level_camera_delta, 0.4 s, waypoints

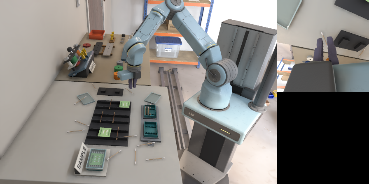R 4 581 956, 0 100 0, -87 0 -50, 10. Camera 639, 3 54 84, 100 -5 0

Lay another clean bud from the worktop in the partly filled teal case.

R484500537501488500500
